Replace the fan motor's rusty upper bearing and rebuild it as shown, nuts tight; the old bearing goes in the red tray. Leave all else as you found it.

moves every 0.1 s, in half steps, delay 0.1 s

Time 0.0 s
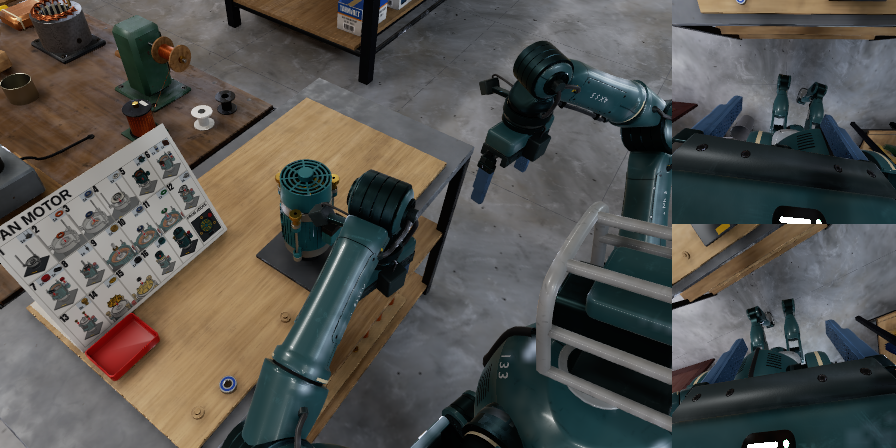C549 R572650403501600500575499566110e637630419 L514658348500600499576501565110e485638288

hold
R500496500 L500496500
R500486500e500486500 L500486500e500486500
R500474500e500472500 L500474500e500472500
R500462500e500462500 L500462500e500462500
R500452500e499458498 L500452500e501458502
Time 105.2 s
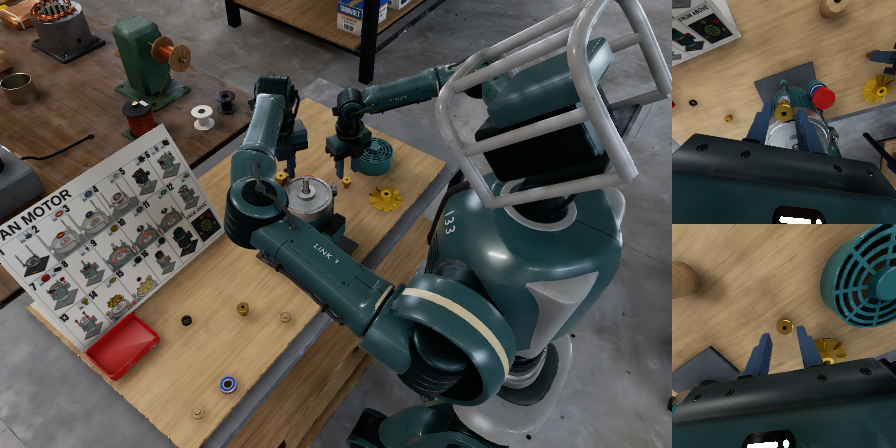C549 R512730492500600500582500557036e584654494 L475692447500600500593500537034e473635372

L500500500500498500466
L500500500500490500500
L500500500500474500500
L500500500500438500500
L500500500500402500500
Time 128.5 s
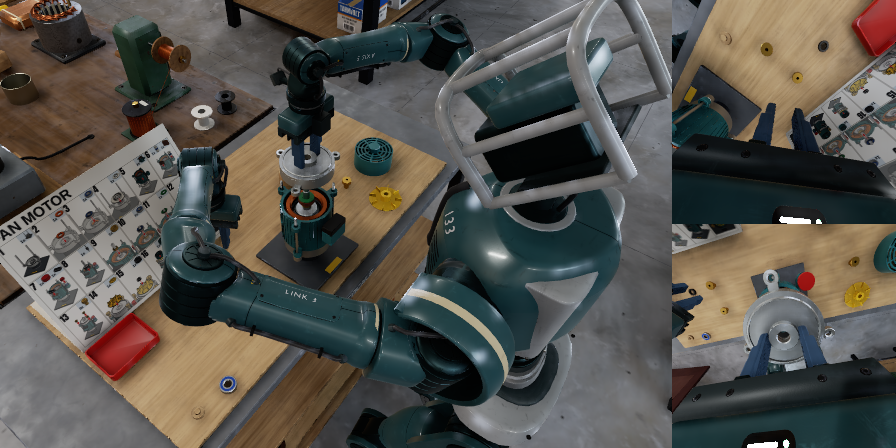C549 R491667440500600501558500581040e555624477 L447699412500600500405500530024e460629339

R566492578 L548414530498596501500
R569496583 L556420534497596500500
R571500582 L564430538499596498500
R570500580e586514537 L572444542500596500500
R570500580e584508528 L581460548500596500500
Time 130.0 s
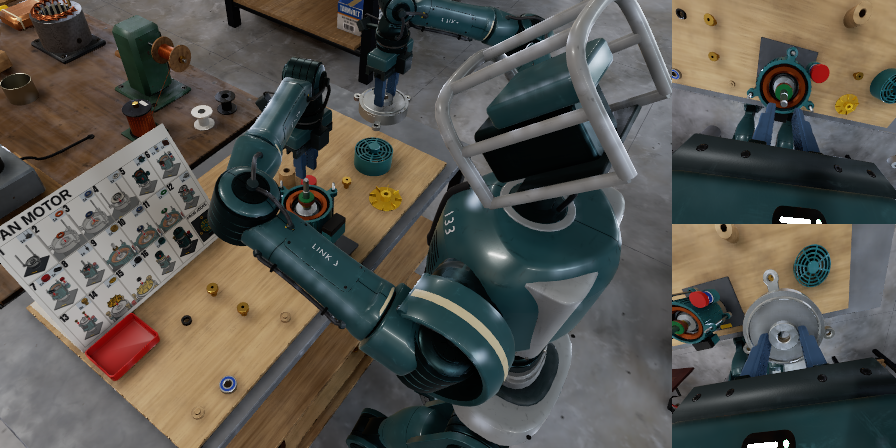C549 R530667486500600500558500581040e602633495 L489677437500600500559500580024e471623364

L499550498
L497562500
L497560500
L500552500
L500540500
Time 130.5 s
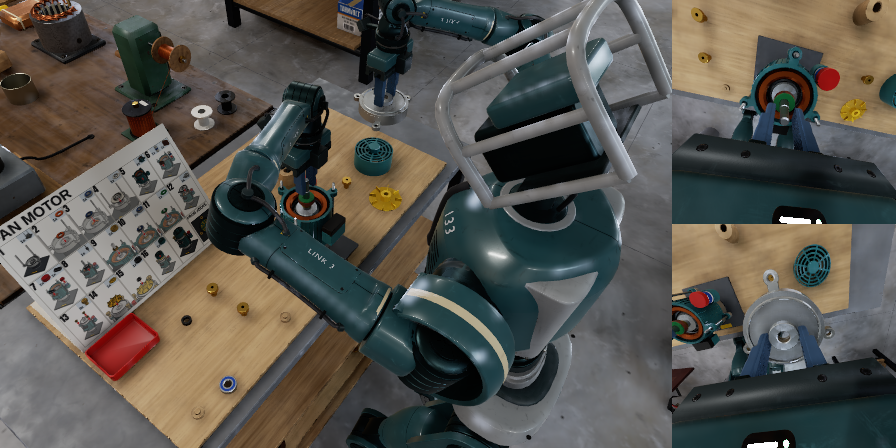C549 R530667486500600500558500581040e602633495 L489691437500600500559500581024e469630364

L500528500
L500518500
L500510500
hold
R500498500
hold
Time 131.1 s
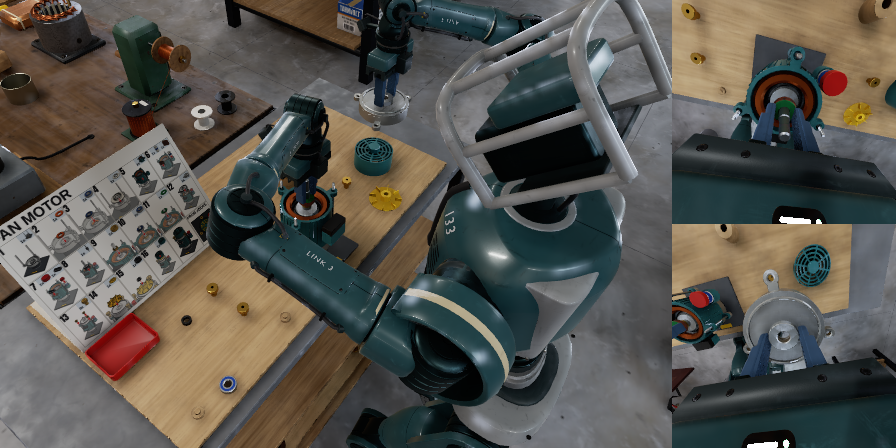C549 R530667486500600500558500581040e602633495 L489696437500600500559500581024e469632364

L499504498500502500521
hold
L500502500500500500500
hold
hold
hold
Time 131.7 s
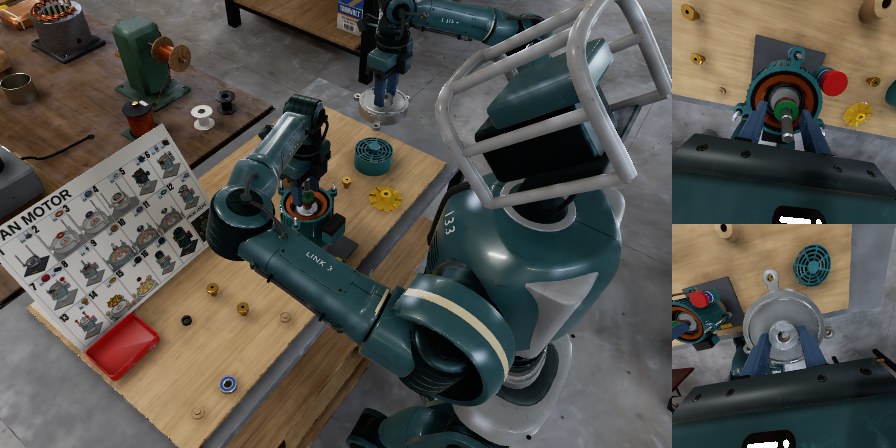C549 R530667486500600500558500581040e602633495 L489696437500600500560500580045e469632364

hold
hold
hold
L500498500500500500479
hold
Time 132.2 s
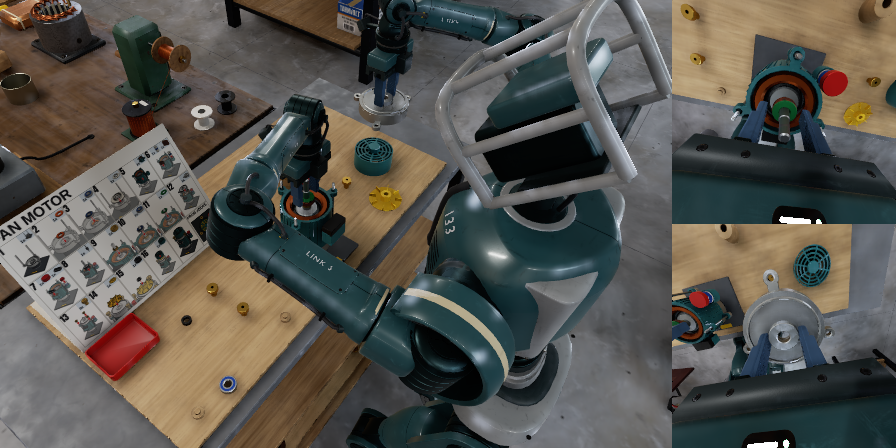C549 R530667486500600500558500581040e602633495 L489696437500600500560500580040e469632364

hold
hold
L499502498
hold
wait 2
L499502498500500500521
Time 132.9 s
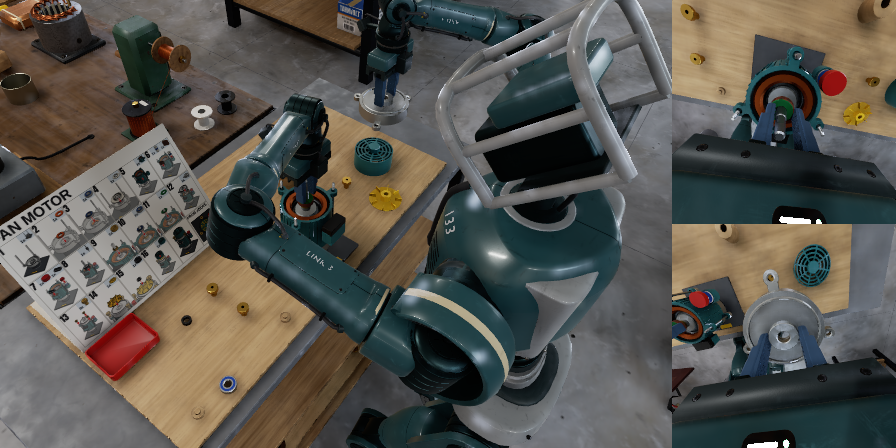C549 R530667486500600500558500581040e602633495 L489695437500600500560500580024e469632364

hold
hold
hold
hold
hold
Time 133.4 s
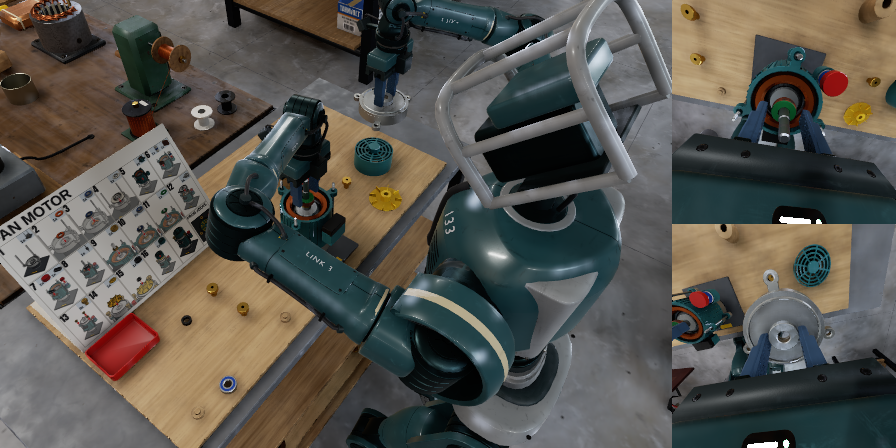C549 R530667486500600500558500581040e602633495 L488696437500600500560500580045e469632364

hold
hold
L502500499
hold
L500500500
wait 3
L500502500
hold
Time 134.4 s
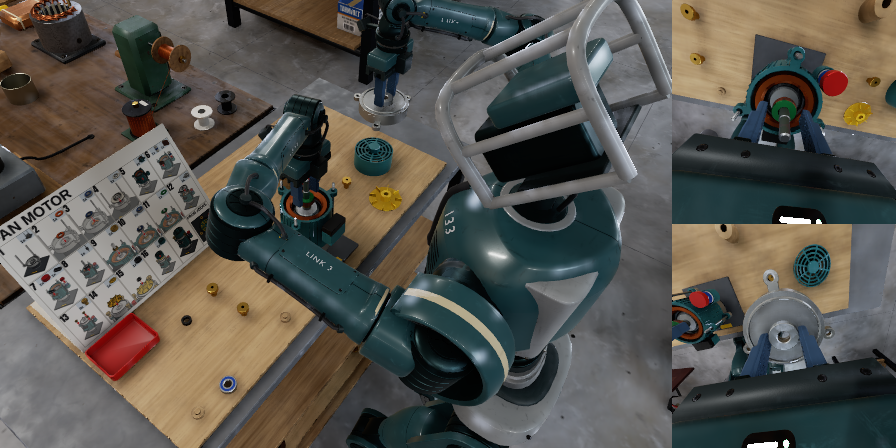C549 R530667486500600500558500581040e602633495 L489696437500600500560500580045e469632364

hold
hold
L500500500500500500478
hold
hold
hold
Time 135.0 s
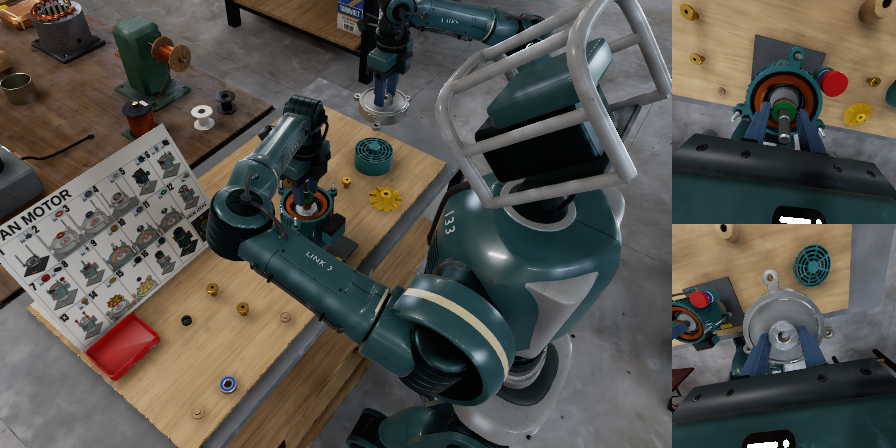C549 R530667486500600500558500581040e602633495 L489696437500600500560500580033e469632364

hold
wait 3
L502482499
L502468499
L500474500
hold
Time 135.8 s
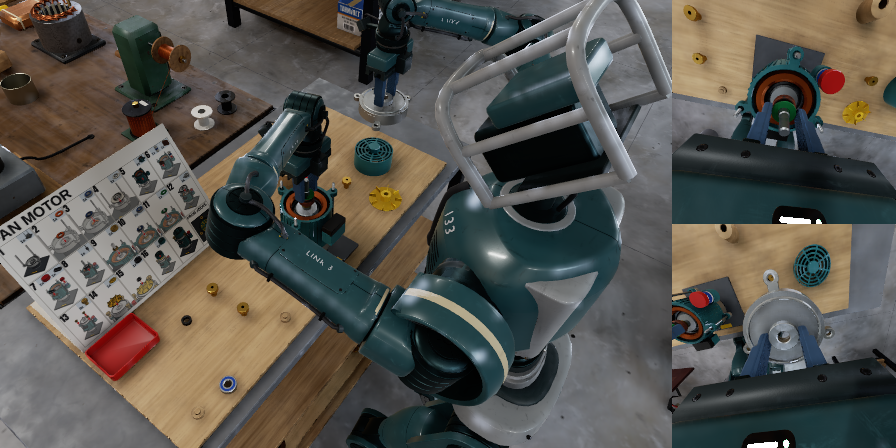C549 R530667486500600500558500581040e602633495 L489693437500600500560500580033e469631364

hold
hold
L500478497e504482499
L500454497
L502444499
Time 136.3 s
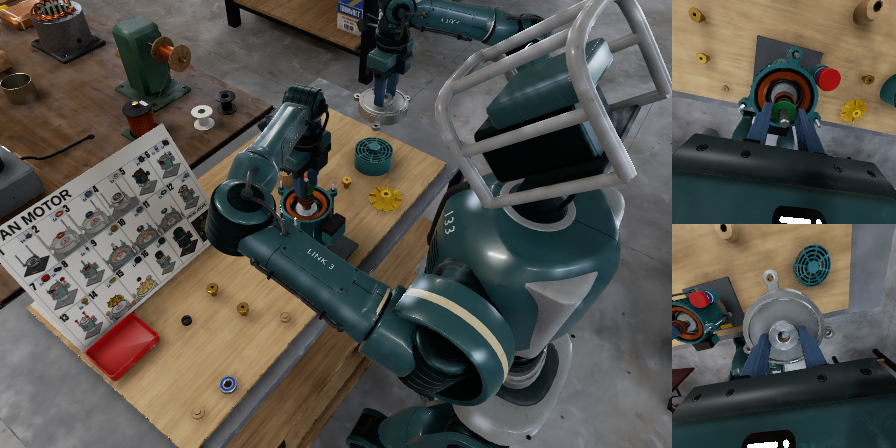C549 R530667486500600500558500581040e602633495 L489687437500600500560500580033e470627363

L499446498
L488446484500496500500
L476450466500494500500
L455468441500492500500
L440492420499490498500
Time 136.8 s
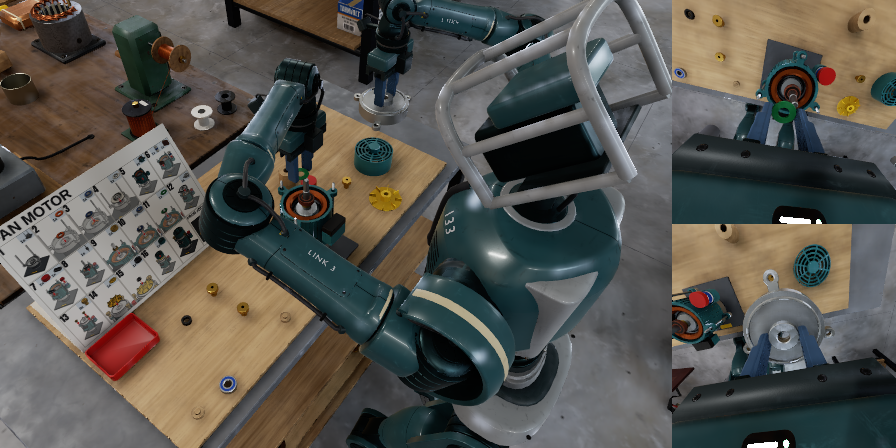C549 R530667486500600500558500581040e602633495 L485675432500600501557500582033e469622359

L434510412499488498500
L434520412500488500500e470510411
L438534417498490501500e477514413
L441548421498490501500e480526421
L446562428499490498500e483536428
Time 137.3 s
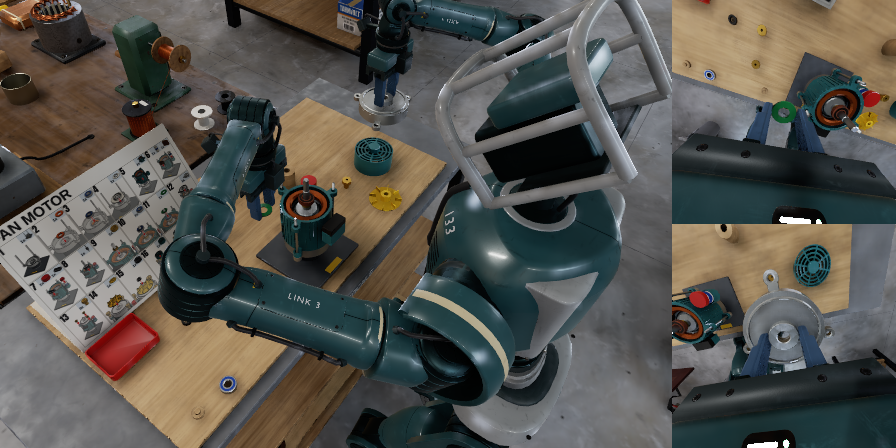C549 R530667486500600500558500581040e602633495 L466681407500600500548500588033e460626332

L449574436499490498500e488536435
L455582441500488500500
L459586446500488503500
L459588446498490501500
L459588446500490500500
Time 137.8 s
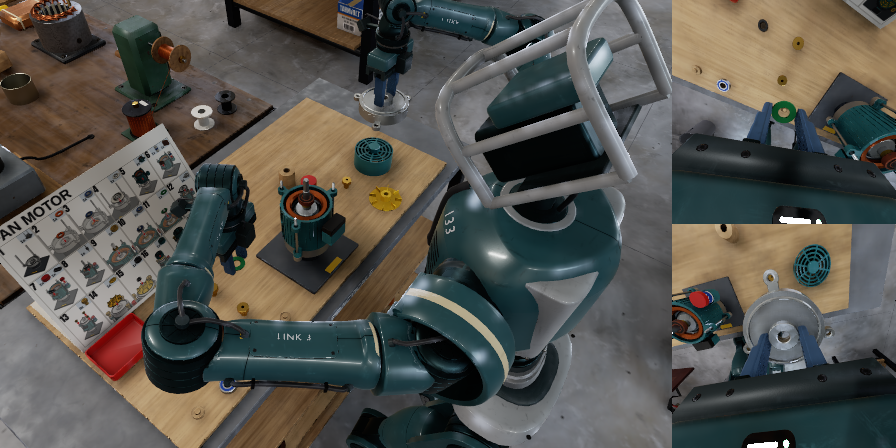C549 R530667486500600500558500581040e602633495 L454703391500600499539501592033e458637317

L460588447500488500500
L461590449500488500500
L465592454501490502500e503532473
L469596460501490502500
L479594474500490500500
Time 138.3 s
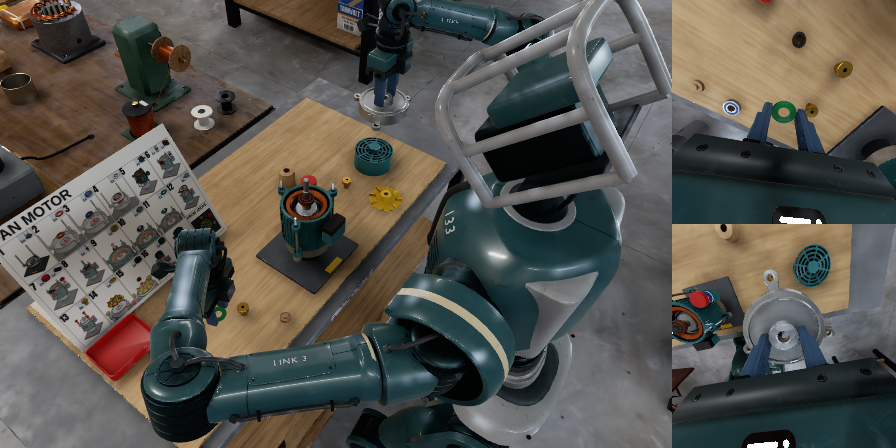C549 R530667486500600500558500581040e602633495 L444728378500600500529500596033e458647309

L488586487500492500500
L497562495
L500538500
L500526500
L500522500
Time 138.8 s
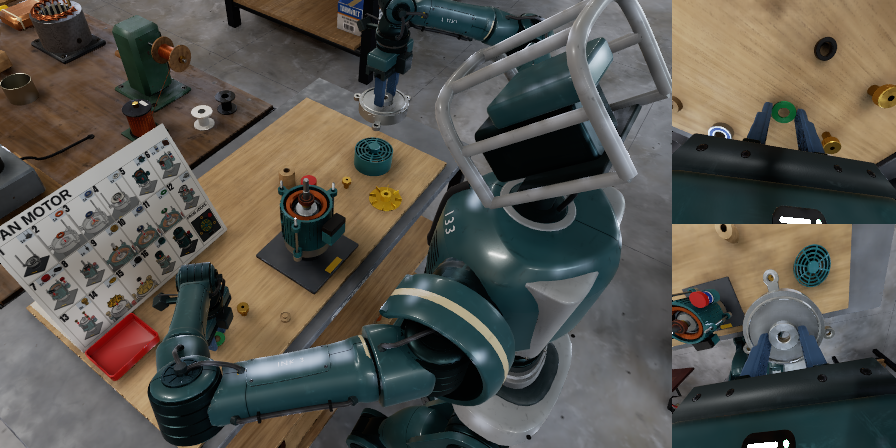C549 R530667486500600500558500581040e602633495 L443743377500600500526500597033e458653311

L500512500
L500508500
hold
hold
L500502500
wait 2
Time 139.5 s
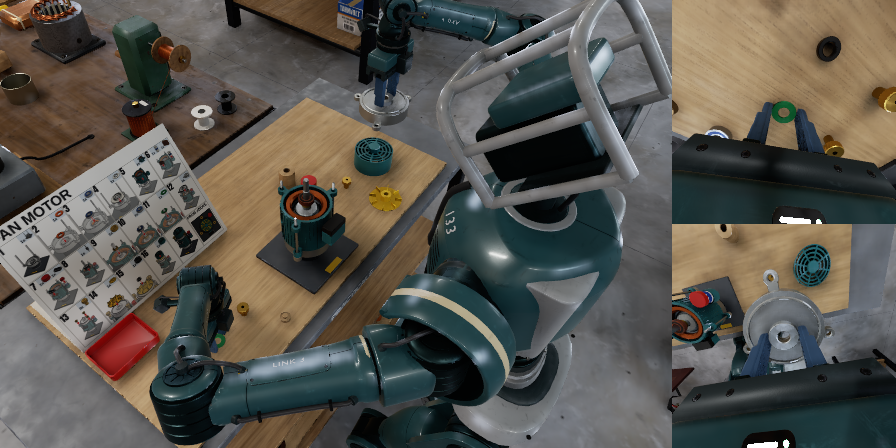C549 R530667486500600500558500581040e602633495 L443744376500600500526500597033e458654311

hold
L500500500
hold
hold
hold
L500500500500500500514
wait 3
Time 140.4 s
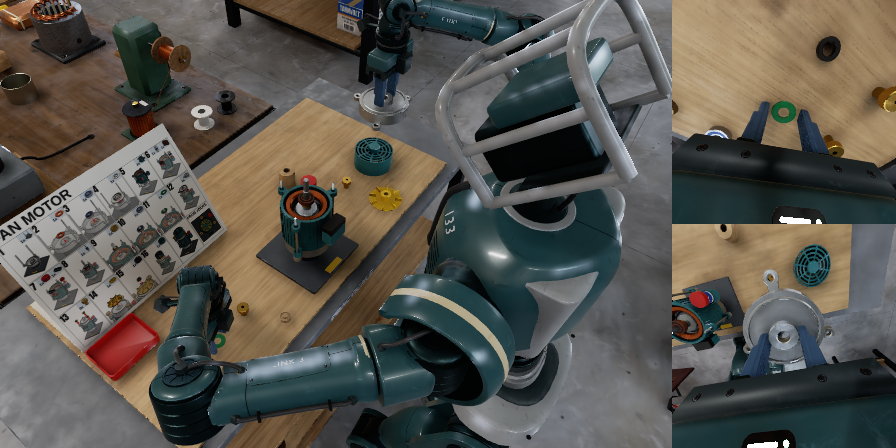C549 R530667486500600500558500581040e602633495 L443744376500600500526500597045e458654311

L500494500
L500470500
L501440502500502500500
L507416507500506500500
L514406517500510500500
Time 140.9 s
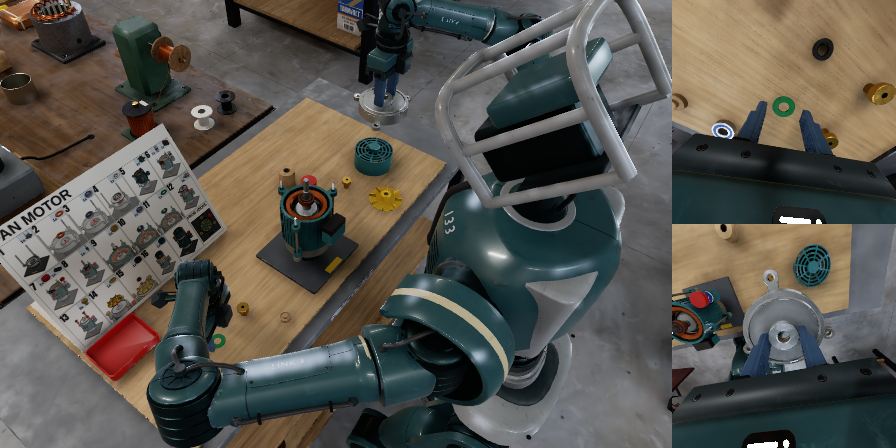C549 R530667486500600500558500581040e602633495 L443736377500600500527500596047e458650308

L523408528500510500500
L532412541500510500500
L537416548500510500500e496462532
L538416549500510500500e497460537
L538418549499510498500e499460540
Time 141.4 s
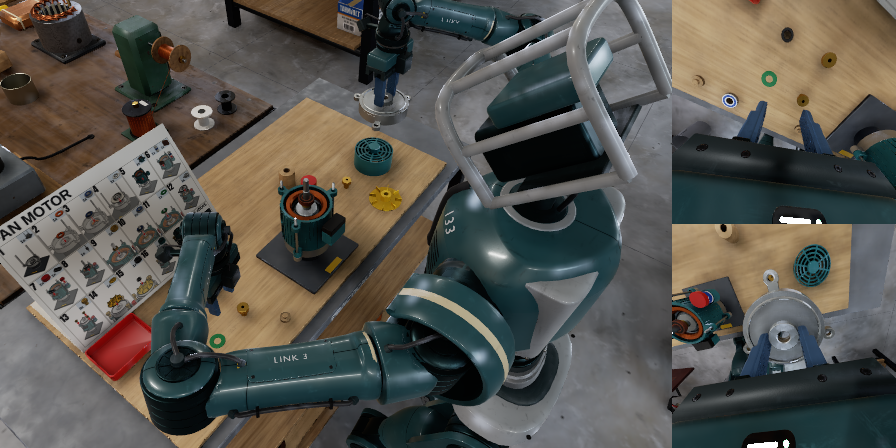C549 R530667486500600500558500581040e602633495 L450711386500600500536500593047e458640313

L539418551499510498500
L539418551500510500500
L539420551500510500500
L543424553500512500500
L546430558500512500500
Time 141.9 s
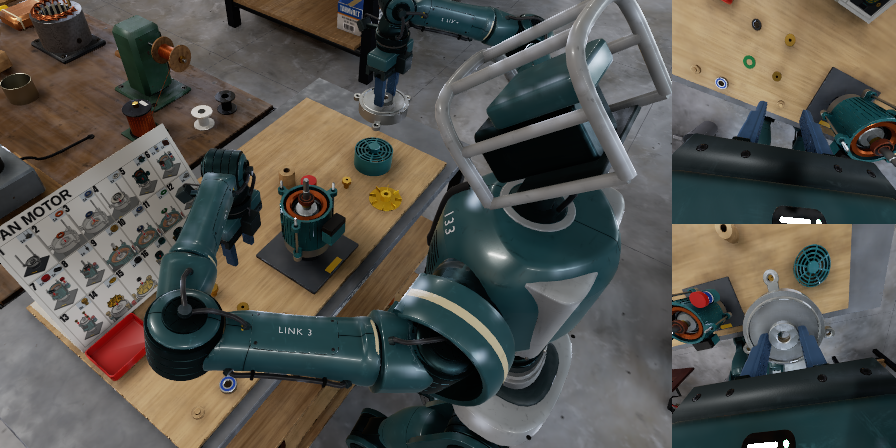C549 R530667486500600500558500581040e602633495 L460691399500600500544500590047e458632323

L552442566500510500500
L555454574502510499500e517470576
L557468577500510500500e523474580
L560482580500510500500e526484585
L561496582500510500500e530494587
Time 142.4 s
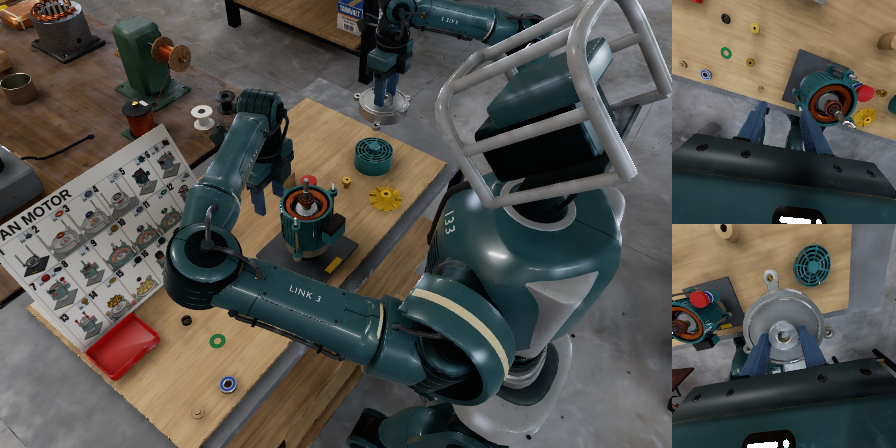C549 R530667486500600500558500581040e602633495 L475677419500600499553501585047e464623347

L559502579502510499500e533500584
L553506568502508499500e533502570
L539506551500506500500
L520504528501504502500
L506500508
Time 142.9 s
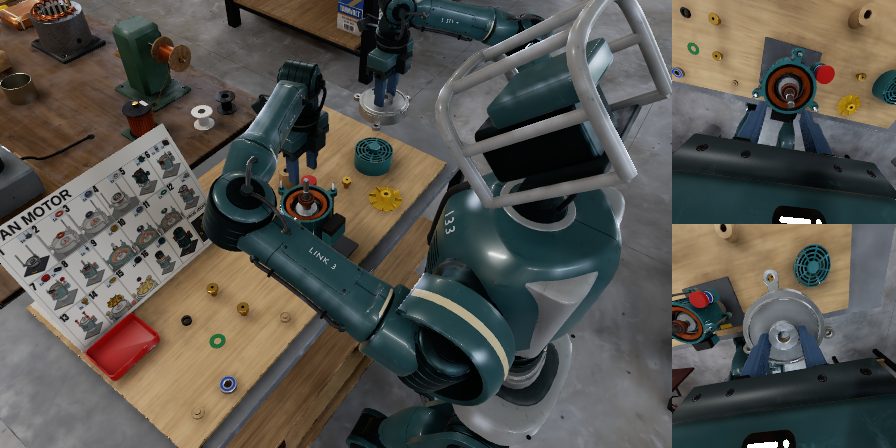C549 R530667486500600500558500581040e602633495 L489677436500600499559501580047e471623364

hold
hold
hold
L500504500
L500524500
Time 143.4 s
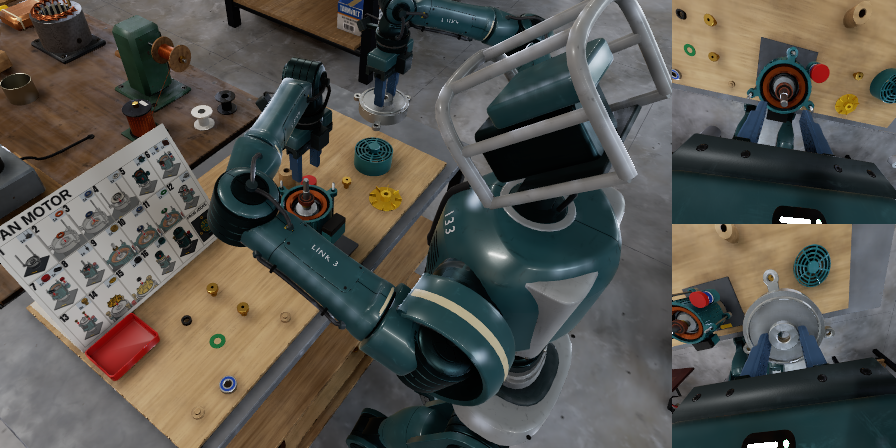C549 R530667486500600500558500581040e602633495 L489677437500600500560500580047e471623363

L500548500
L500558500
L500560500
L500556500
L500550500
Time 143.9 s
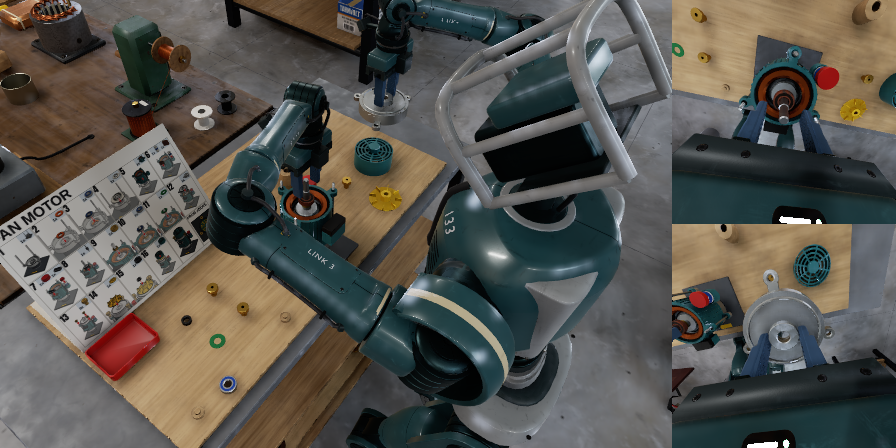C549 R530667486500600500558500581040e602633495 L489692437500600500560500580047e469630364

L500540500
L500528500
L500514500
hold
hold
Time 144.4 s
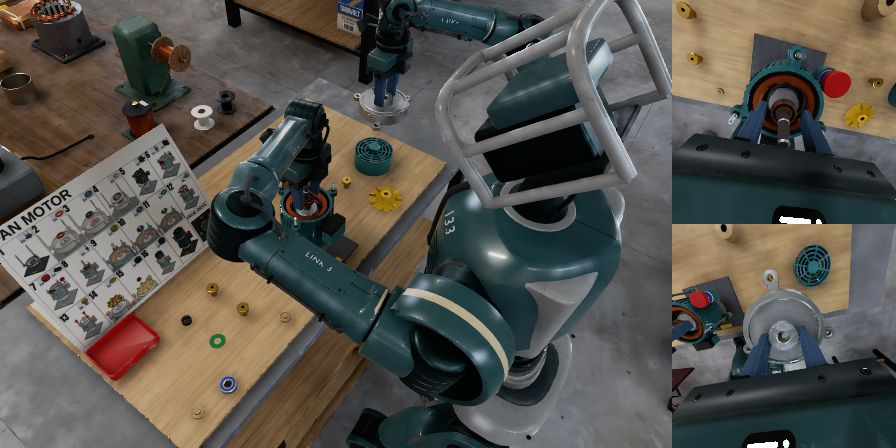C549 R530667486500600500558500581040e602633495 L489698437500600500560500580047e469634365

hold
L500500500500500500460
L500500500500500500460
L500500500500500500460
L502500499500500500464
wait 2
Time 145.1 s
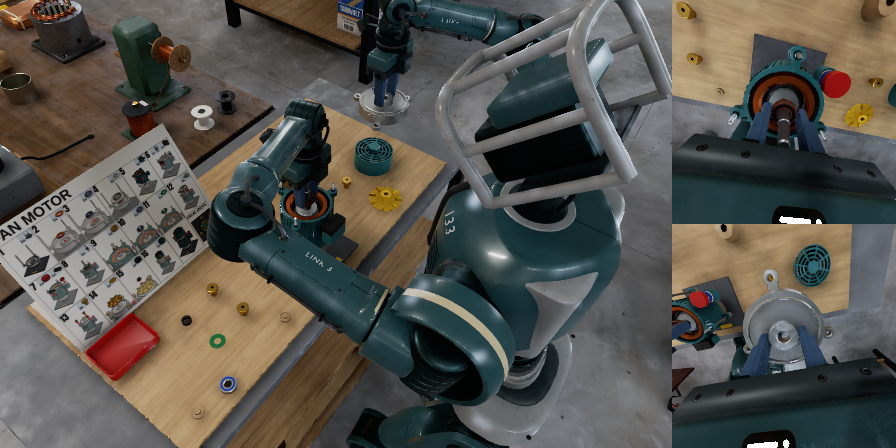C549 R530667486500600500558500581040e602633495 L489698437500600500560500580034e469634365

L500500500
hold
hold
L500494500
L500488500
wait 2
L500498500
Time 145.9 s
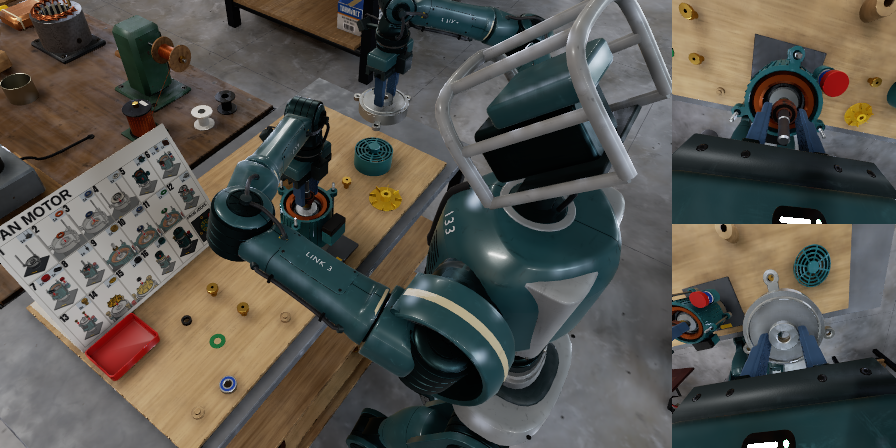C549 R530667486500600500558500581040e602633495 L489697437500600500560500580034e469633365

hold
L500494500
L502478499
L502458499
L502446499
L500444500
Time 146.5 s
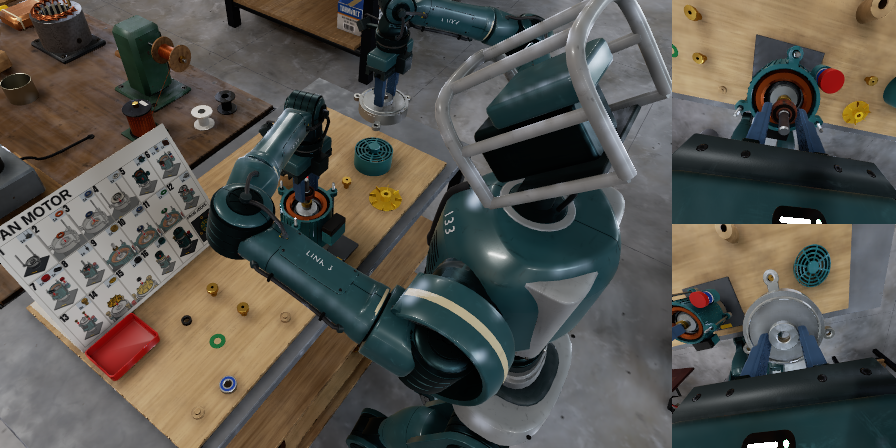C549 R530667486500600500558500581040e602633495 L489691437500600500560500580034e469629364

L500446500
L498448497
L486446488500498500500
L467448474500494500500e493472470
L440466457500490500500e480482448
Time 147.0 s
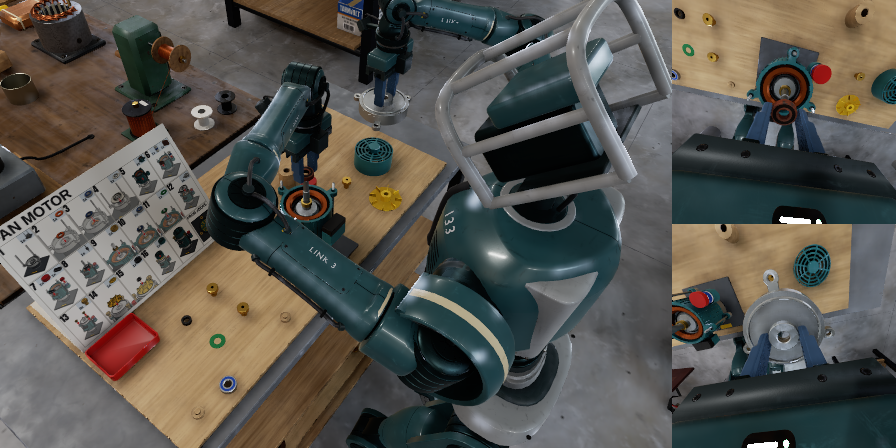C549 R530667486500600500558500581040e602633495 L488677436500600500559500581034e470624362

L421488441500490500500e470498433
L412506435499490498500e468508432
L412512435499490498500
L413518437500490500500
L416526437500490500500
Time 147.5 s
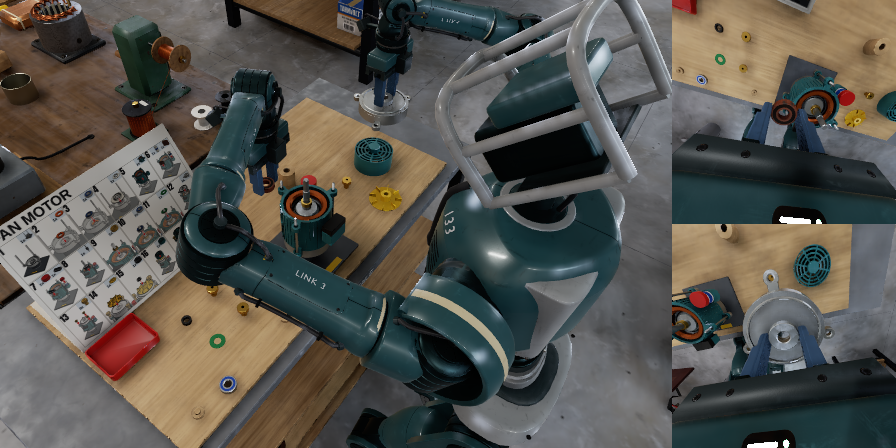C549 R530667486500600500558500581040e602633495 L467674421501600500552500586034e463624346

L416536437498488501500
L418542441498488501500
L422548443500490500500
L423552444500490500500
L423558444501490502500e492526461
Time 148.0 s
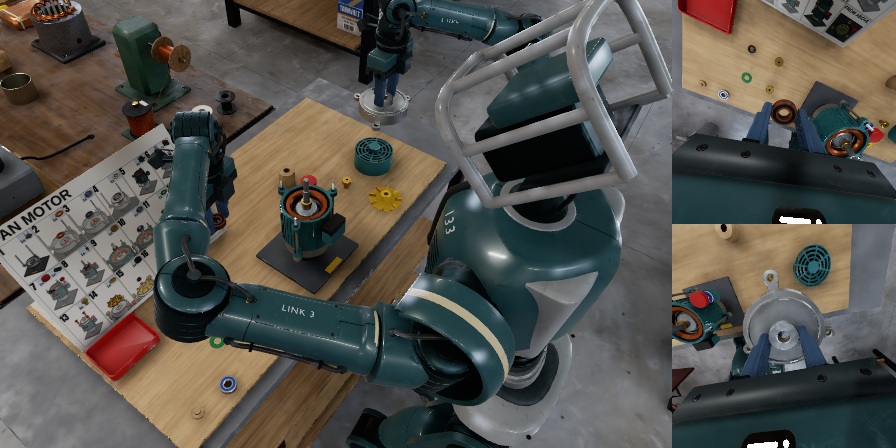C549 R530667486500600500558500581040e602633495 L445684405501600500543500590034e458631331

L424558446501490502500e494526465
L426556445500488500500e496526471
L426558445500488500500
L424558446500490503500
L423558444500490503500
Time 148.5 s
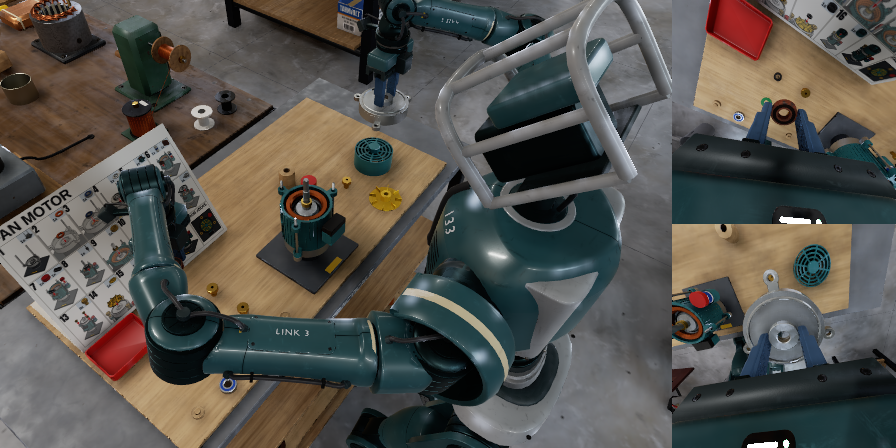C549 R530667486500600500558500581040e602633495 L425700390501600500533500594034e457638322

L426556445500490500500
L426558445500490500500
L431566451501490502500
L441572459500490503500
L461572474498492501500
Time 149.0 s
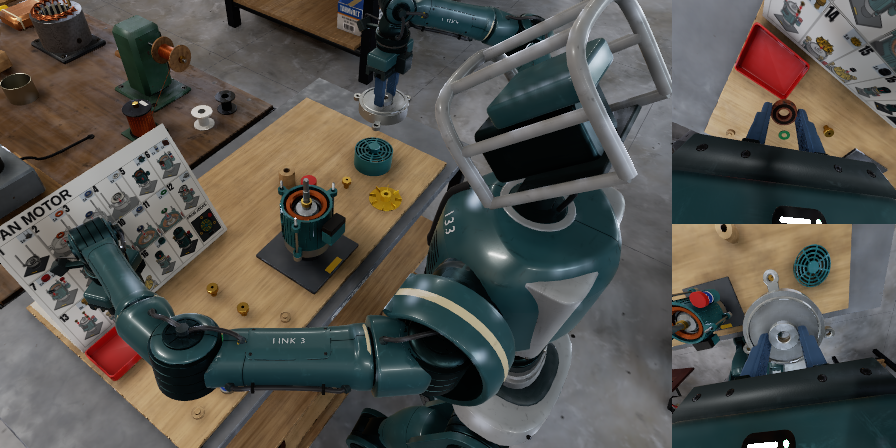C549 R530667486500600500558500581040e602633495 L405717376501600500524500597034e456648322

L481564487
L493540497
L498512501501500502500
hold
hold
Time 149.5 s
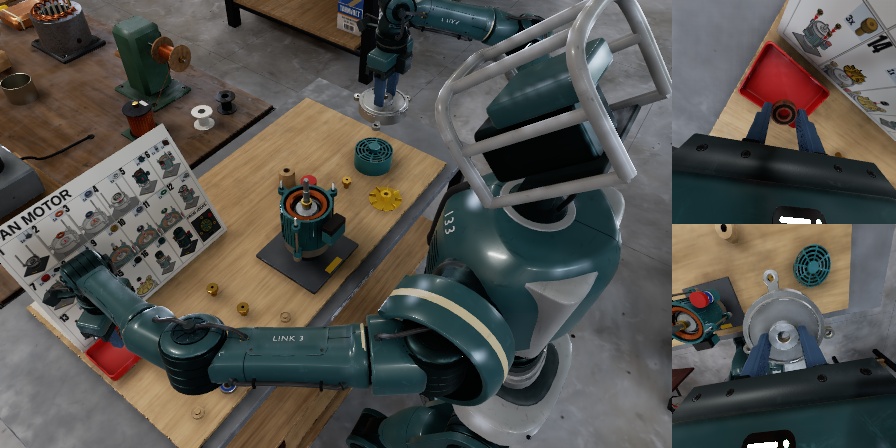C549 R530667486500600500558500581040e602633495 L400730372500600500521500598034e457655327

L500524500
L500548500
L501554502
L498542501
L500530500
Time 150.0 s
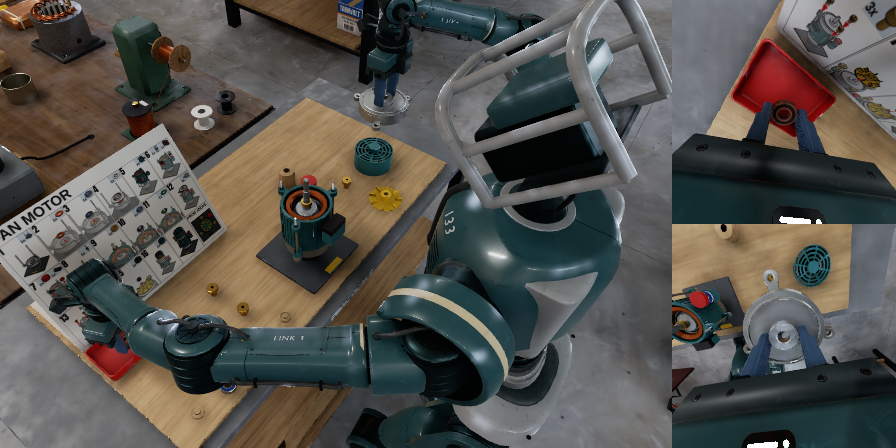C549 R530667486500600500558500581040e602633495 L400739372500600500521500598034e457661330

L500522500
L500514500
hold
hold
hold
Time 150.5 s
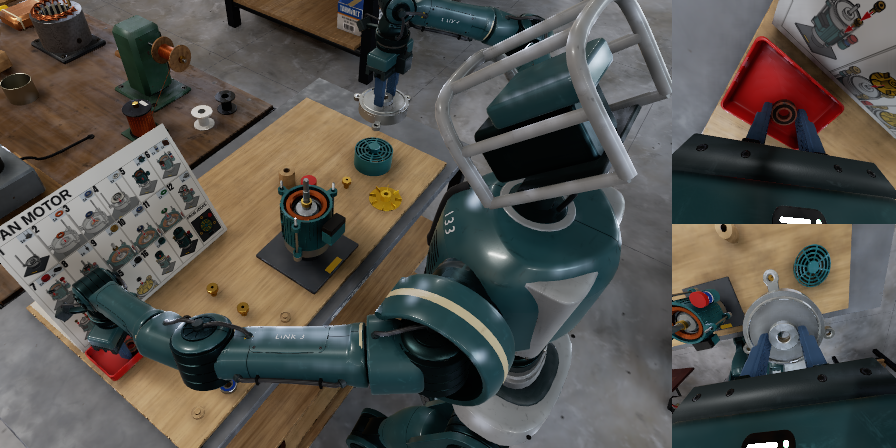C549 R530667486500600500558500581040e602633495 L400743372500600500521500598034e458663331

hold
L500502500
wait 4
L500504500
hold
hold
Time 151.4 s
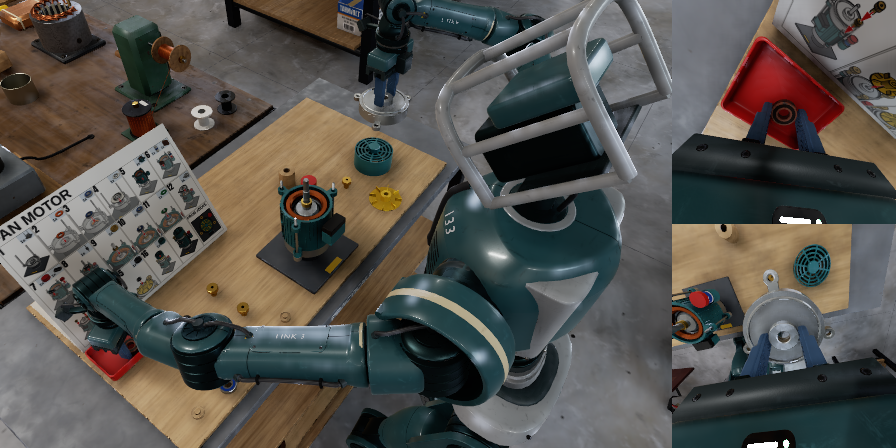C549 R531667486500600500558500581040e602633495 L400743372500600500521500598034e458663332

L500506500
hold
hold
L500500500
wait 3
L500500500500500500515
hold
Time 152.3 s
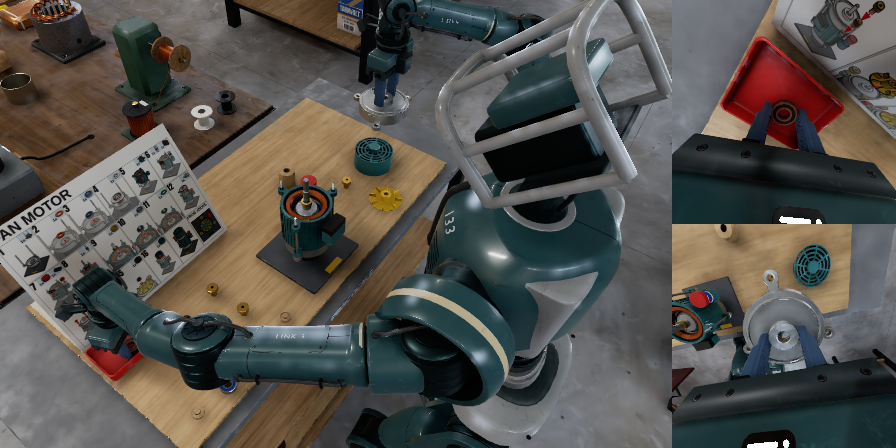C549 R530667486500600500558500581040e602633495 L400743372500600500521500598034e458663331

hold
hold
L500490500
L502464499
L507438495
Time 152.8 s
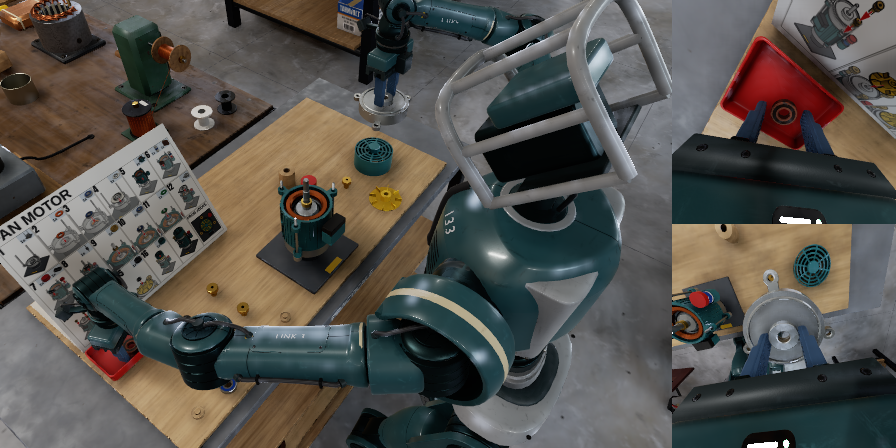C549 R530667486500600500558500581040e602633495 L400742372500600500521500598049e457661330

L523422491500502500500
L542428483
L568452471
L588476464502502499500
L595490464
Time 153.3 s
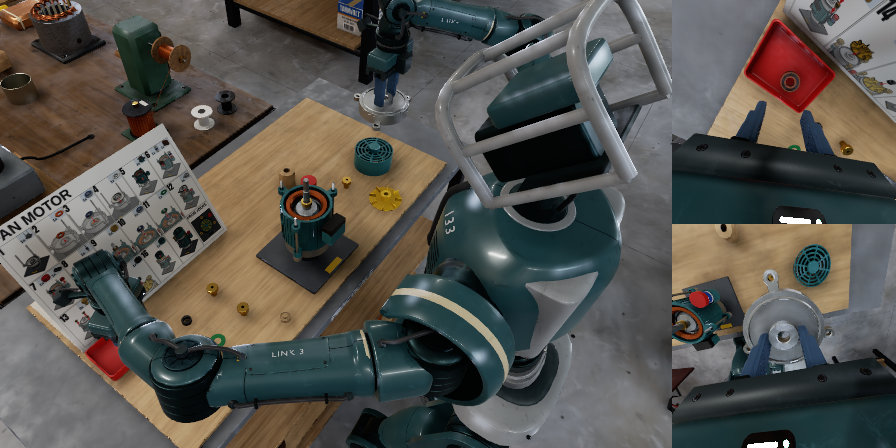C549 R530667486500600500558500581040e602633495 L408726368499600500522500598049e457651314

L596492463499502498500
L595492464499502498500
L596492463500502497500
L596494463500502497500
L592502464499502498500e529496445
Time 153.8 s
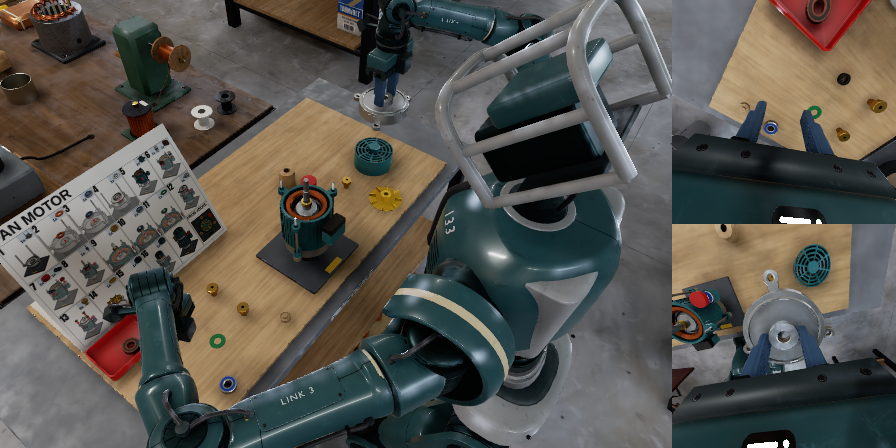C549 R530667486500600500558500581040e602633495 L436722357499600500524500597049e466649288

L581526469499502498500e523500457
L561548476
L534560486
L511552495
L502530499
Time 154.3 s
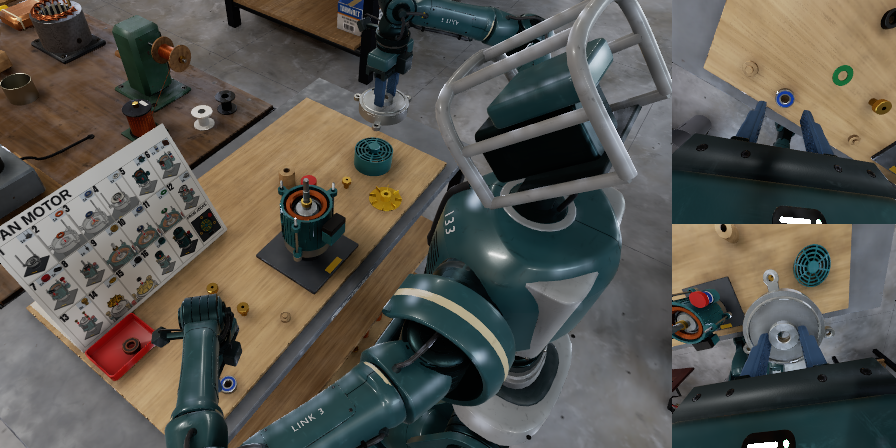C549 R530667486500600500558500581040e602633495 L452732351500600500525500597049e469651283

hold
hold
L500516503
L499534506
L501536504
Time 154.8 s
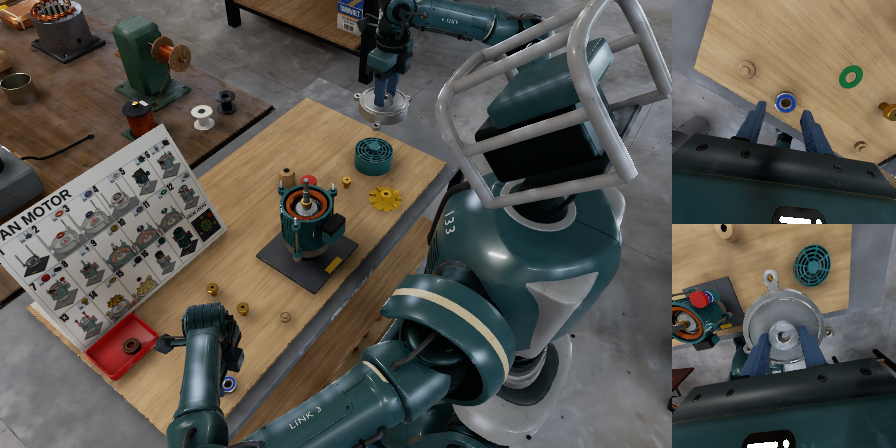C549 R530667486500600500558500581040e602633495 L452735351500600500525500597049e468652284

L501528502
L500524500
L499520498
L499510498
hold
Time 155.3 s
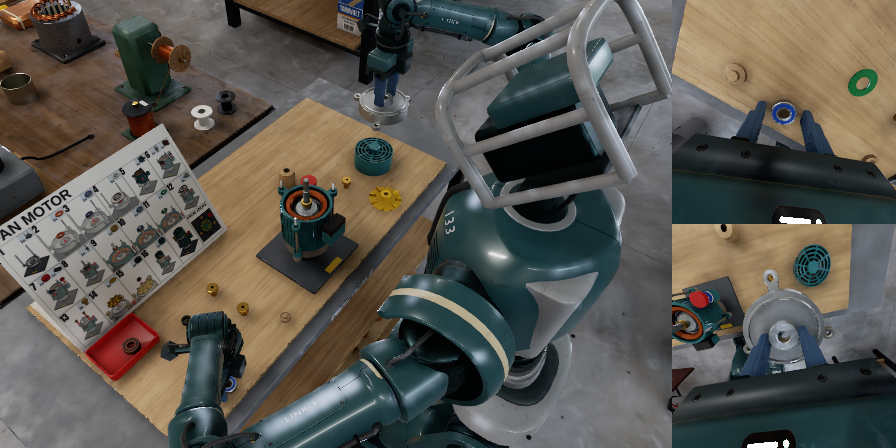C549 R530667486500600500558500581040e602633495 L452743352500600500525500597049e467654286

L501500502
hold
L500500500500502500460
L500500500500502500460
L500500500500500500460
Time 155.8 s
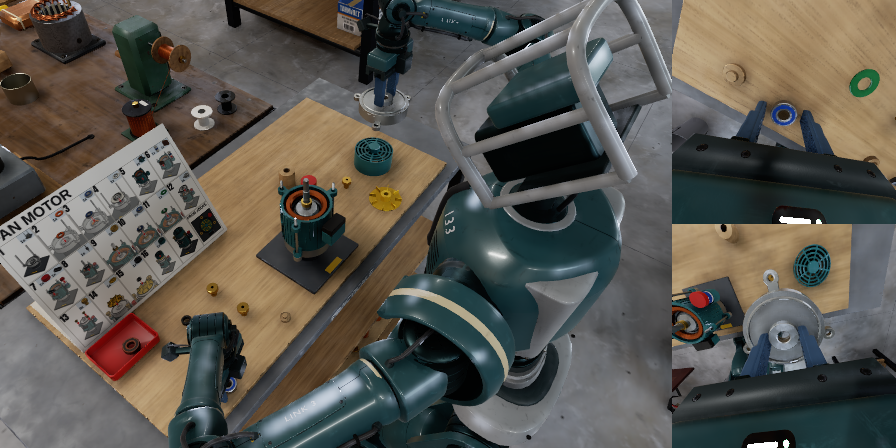C549 R530667486500600500558500581040e602633495 L452744352500600500526500597040e467654286

L500500500500500500465
hold
hold
L500466500
L501430502500502500500
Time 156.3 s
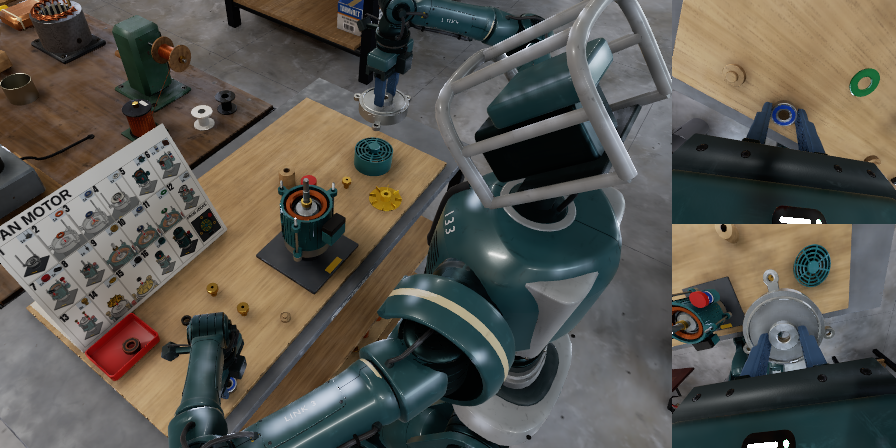C549 R530667486500600500558500581040e602633495 L452743352500600500526500597033e467654287

L505406511500506500500
L511402522500508500500e499472496
L519406540500508500500e492468516
L525412556499510498500
L529416565499510498500
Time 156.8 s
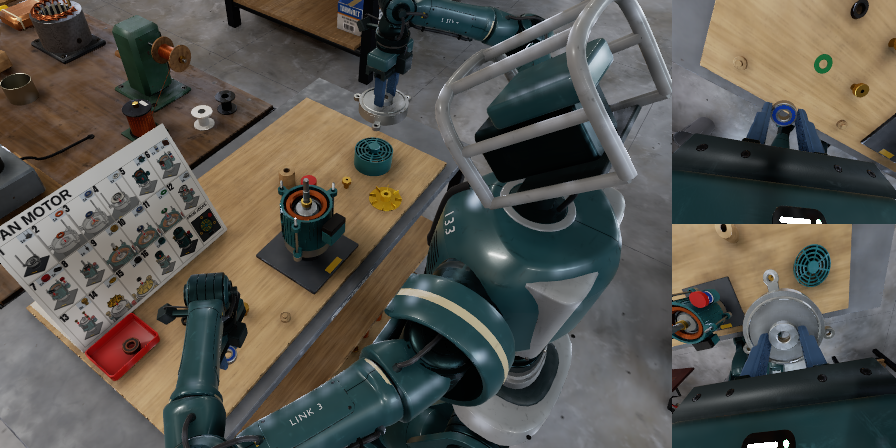C549 R530667486500600500558500581040e602633495 L456716360500600500532500595033e466646287

L530420567500510500500
L530422567500510500500
L530420567500508500500
L529418568500508500500
L529420568500510500500e487456571
